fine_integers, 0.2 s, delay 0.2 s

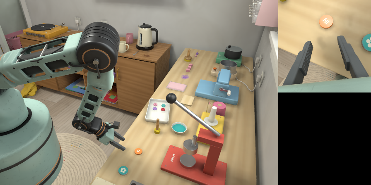R 264 -365 51, 34 -59 -73, -87 -50 0, 47. Camera -290 -697 768, 76 35 -56, 41 -91 0
26449,-36524,5137,22775,-13128,8898,4699

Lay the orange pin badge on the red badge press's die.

27362,-38531,4100,22773,-13122,8890,4699
